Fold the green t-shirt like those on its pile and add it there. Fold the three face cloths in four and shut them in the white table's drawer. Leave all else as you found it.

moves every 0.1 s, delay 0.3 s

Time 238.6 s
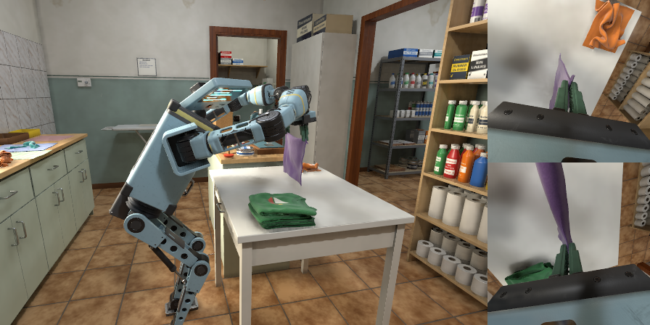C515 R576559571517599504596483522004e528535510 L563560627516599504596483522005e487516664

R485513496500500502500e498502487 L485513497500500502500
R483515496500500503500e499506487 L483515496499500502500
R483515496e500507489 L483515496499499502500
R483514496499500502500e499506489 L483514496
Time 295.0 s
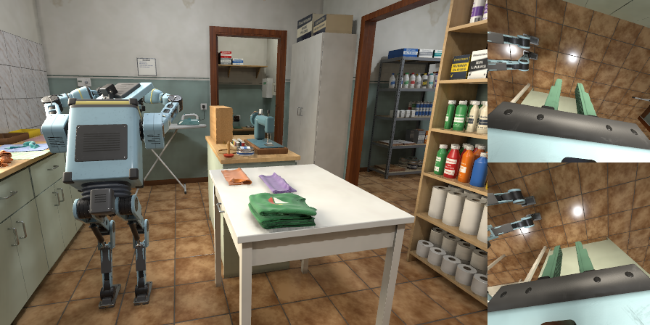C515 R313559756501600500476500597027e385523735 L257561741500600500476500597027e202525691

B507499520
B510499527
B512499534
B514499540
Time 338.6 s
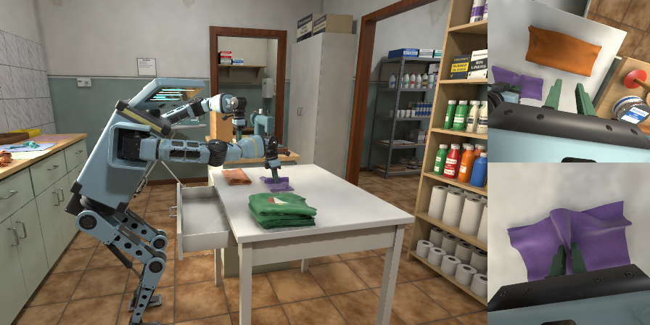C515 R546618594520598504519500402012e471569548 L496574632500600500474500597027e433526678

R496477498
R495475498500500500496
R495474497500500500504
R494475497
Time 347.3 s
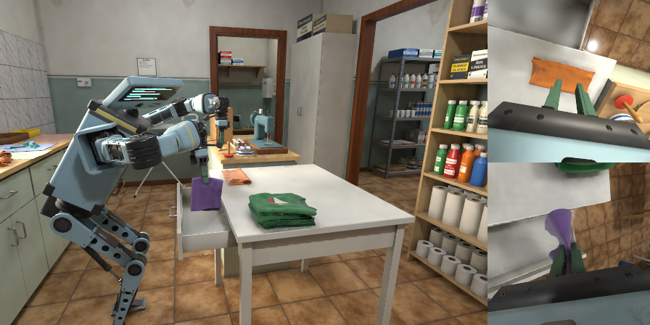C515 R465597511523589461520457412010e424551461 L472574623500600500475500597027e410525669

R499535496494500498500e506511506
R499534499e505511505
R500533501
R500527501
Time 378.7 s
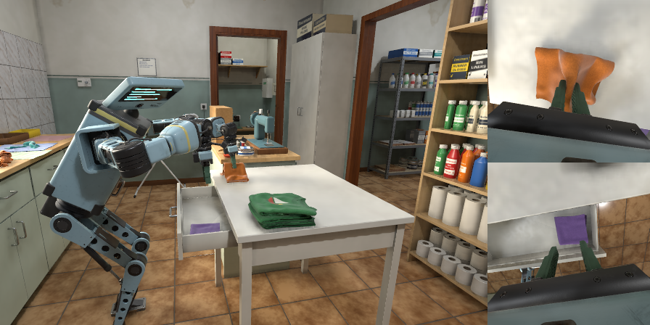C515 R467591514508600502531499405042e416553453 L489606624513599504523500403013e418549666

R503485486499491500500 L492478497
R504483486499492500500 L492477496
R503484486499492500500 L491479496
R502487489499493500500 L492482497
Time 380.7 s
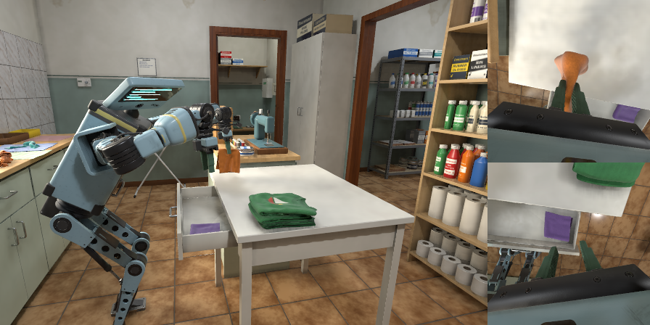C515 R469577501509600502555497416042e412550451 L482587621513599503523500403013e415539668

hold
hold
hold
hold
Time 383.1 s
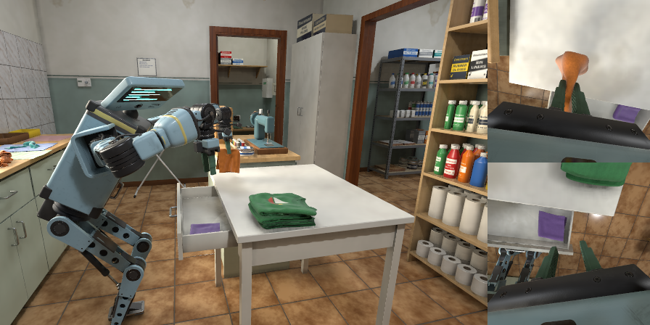C515 R472577493509600502555497416042e415550442 L482588622513599503524500403013e414540667

L497500515 B500484501
L496500515 B500484501
L496500515 B500484501
L496500516 B500484501
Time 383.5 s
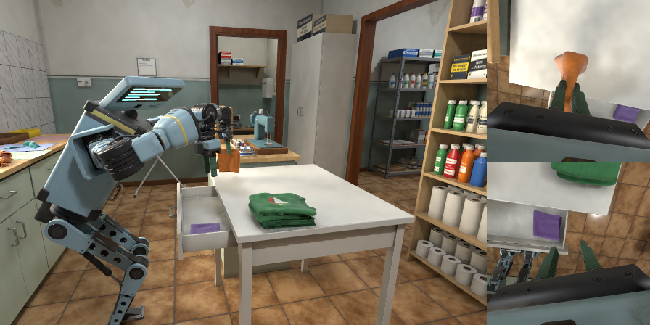C515 R474577485509600502555497417042e417550435 L482588622513599504524500403013e413540666

L497500515 B500484501
L497500515 B500485500
L496500514 B500485500
L496500514500501500500 B500486501
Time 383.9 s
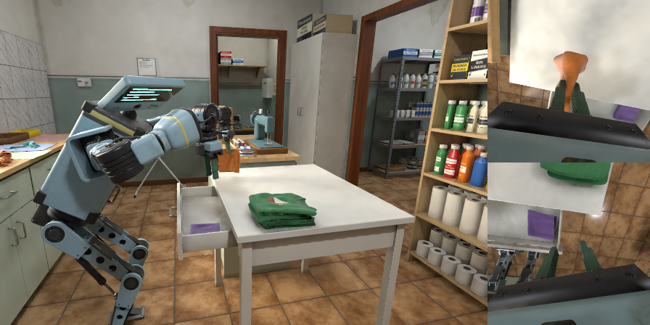C515 R475577480509600502555497417042e419550428 L482588622513599503524500403013e411540664

L497500512 B500487501
L498500512 B500488500
L498500511 B500489500
L498500509 B500490501
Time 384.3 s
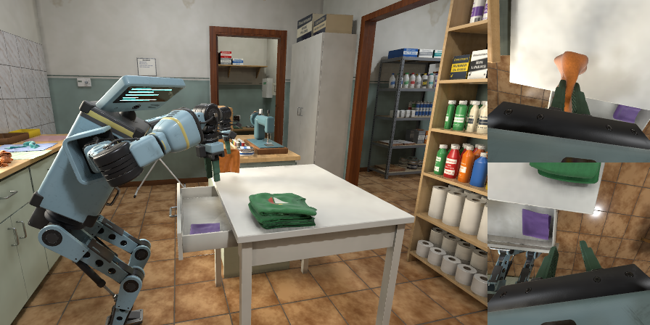C515 R477577474509600502555497417042e421550422 L482588622513599503523500403013e410541662

L498500508 B500491501
L498500507 B500493500
L498500506 B500494500
L499500505 B500495500
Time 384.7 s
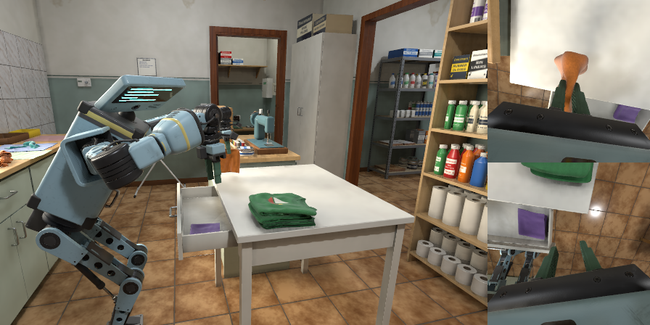C515 R478577469509600502555497417042e422550418 L482588622513599503523500403013e409541660

hold
L500499501
hold
hold
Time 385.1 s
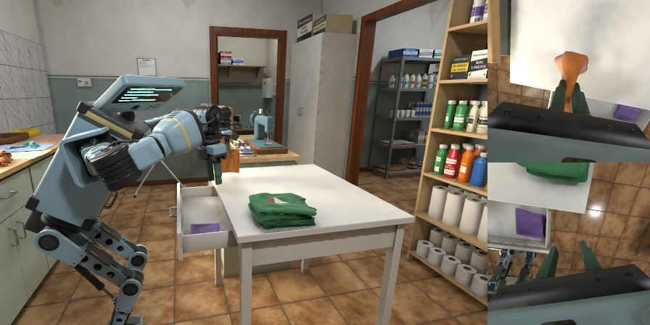C515 R479577467509600502555497417042e423550416 L482588622513599503523500403013e409541660

hold
hold
hold
hold
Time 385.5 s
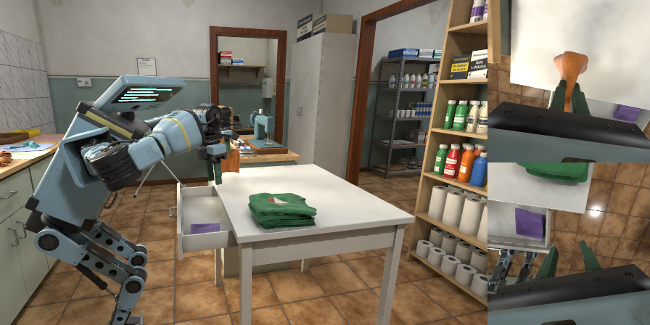C515 R479577467509600502555497417042e423550416 L482587623513599503523500403013e409541660

hold
hold
hold
hold
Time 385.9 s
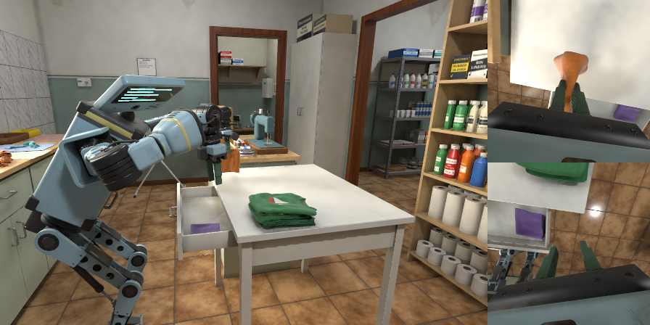C515 R479577467509600502555497417042e423550416 L482587623513599503523500403013e409541660

hold
L491500496501500500500
L480500492503500501500
L470500489505500501500
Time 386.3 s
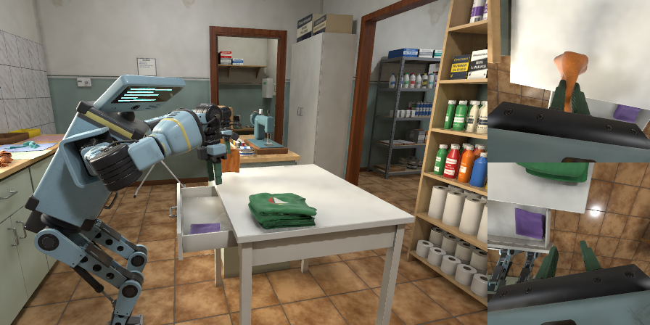C515 R479577467509600502555497417042e423550416 L482587622513599503523500403013e409541660

L464501486506500501500
L462502485506500502500
L464502487506500503500
L468503487506500502500
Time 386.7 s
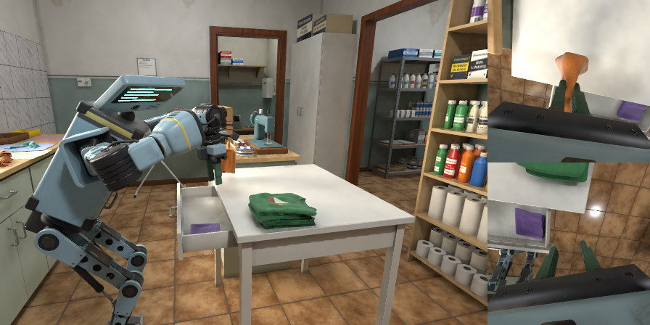C515 R479577467509600502555497417042e423550416 L472588619512599509523506403013e405540663

L471504488507500502500e499491498
L474504489507500502500
L477504490506500502500
L481505492507500502500
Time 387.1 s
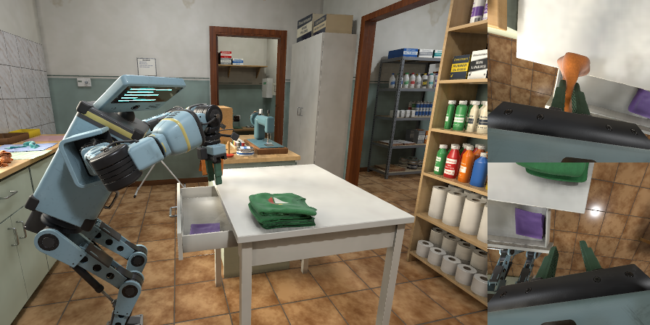C515 R479577467509600502555497417042e423550416 L457589613510598518523515404013e404537664

L485507493509500502500
L487515493511500503500e512489481
L488524494513500504500e515489476
L490531496514500504500e518491470
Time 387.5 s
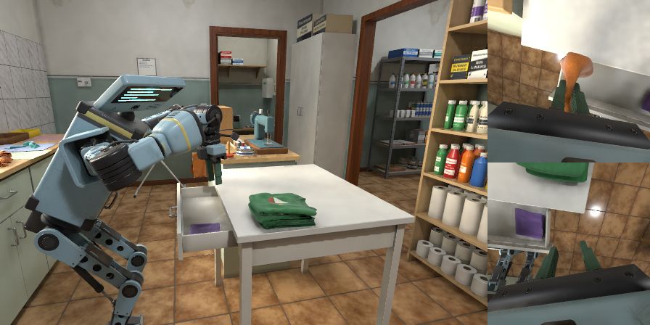C515 R479577467509600502555497417042e423550416 L447591609508596528522526406013e406535660

L492535498514500503500e519498470
L495534499511500502500e518508475
L497534500508500502500
L499533502504500501500
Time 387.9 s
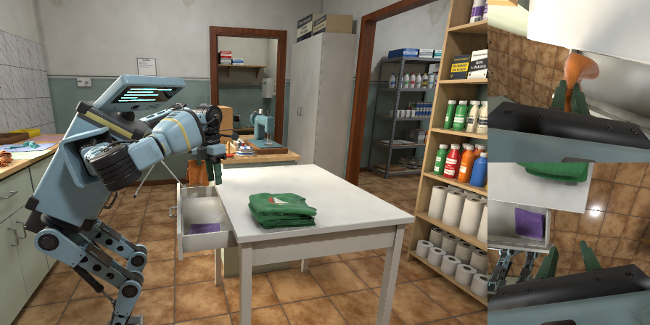C515 R479577467509600502555497417042e423550416 L442602606503588547520546413013e414532648

L500532503
L500526502500500500500
L499518501
L500509501
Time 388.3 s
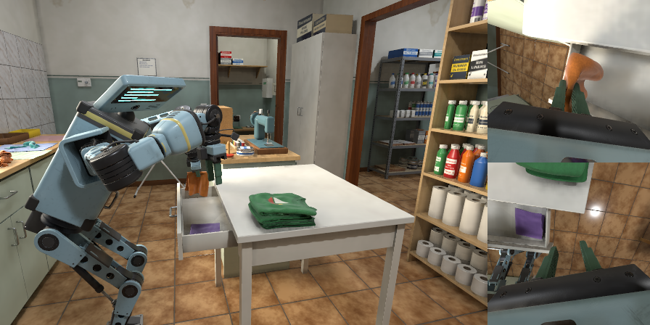C515 R479577467509600502555497417042e423550416 L441617607501583556519554418012e419540644

hold
hold
hold
hold
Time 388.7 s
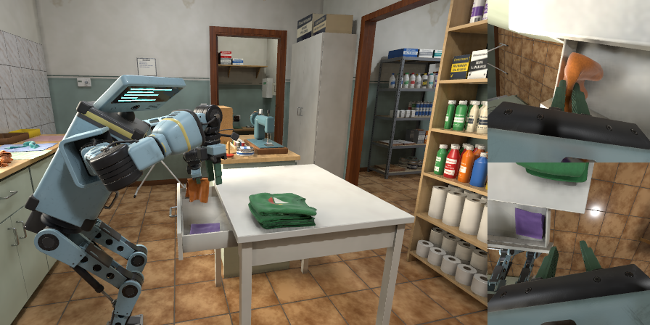C515 R479577467509600502555497417042e423550416 L441624607501583556519554418012e420543643

hold
hold
hold
hold
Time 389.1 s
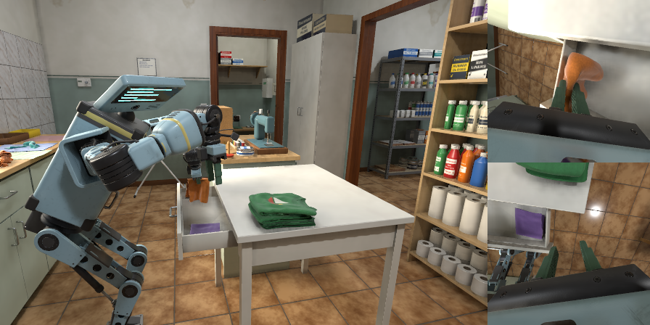C515 R479577467509600502555497417042e423550416 L441624607501583555519554418012e420543643

hold
hold
hold
hold
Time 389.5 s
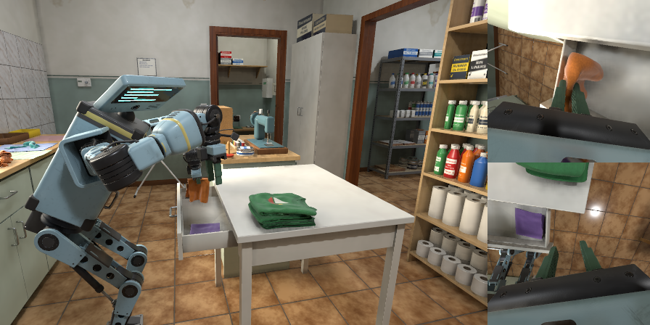C515 R479577467509600502555497417042e423550416 L441624607501583555519554418012e420543643

hold
L500503499
L500507498
L501509497
L502509495
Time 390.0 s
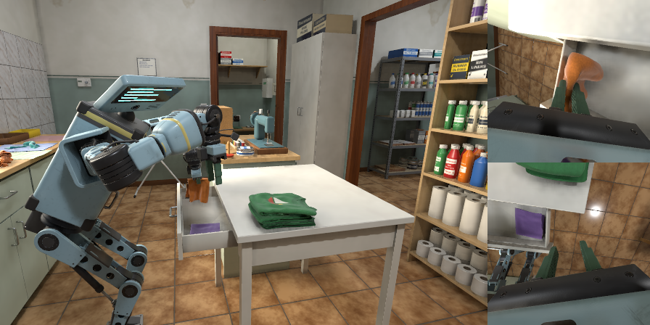C515 R479577467509600502555497417042e423550416 L441624607501583555519554418012e420543643

L502507493501500500500
L501505491
L502503489
L503502487
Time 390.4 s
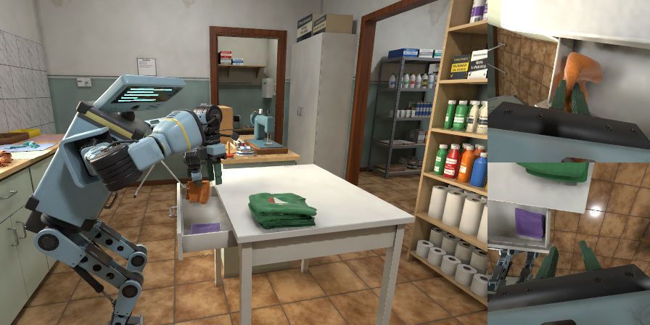C515 R479577467509600502555497417042e423550416 L442628605501583556519555418012e422546641

L503502486501500500500
L504503486
L504503486
L503503487
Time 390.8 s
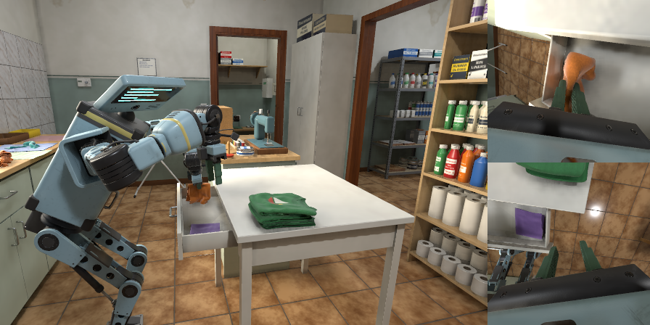C515 R479577467509600502555497417042e423550416 L443629599501582557519555419012e424548635

L503503488501500500500
L503504488
L502504488501500501500e504502485
L502504489
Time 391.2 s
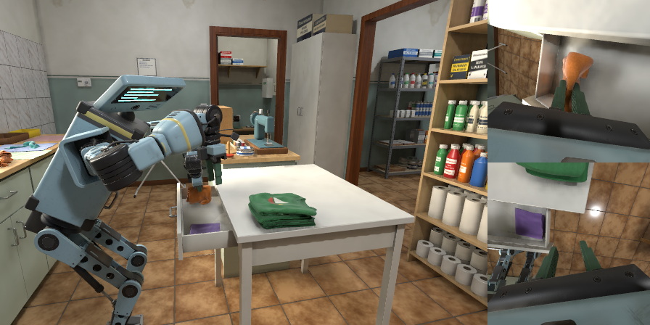C515 R479577467509600502555497417042e423550416 L444631594501582557519556419012e426550629

L503503491501500500500
L502503494
L501501497
hold
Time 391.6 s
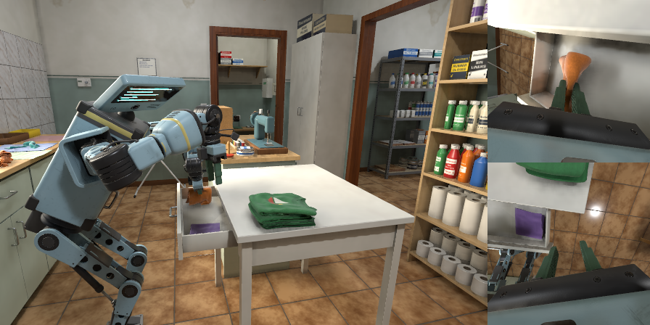C515 R479577467509600502555497417042e422550416 L445632589501581558519557420012e428551624

hold
hold
L500495501
L499489503
L498482506
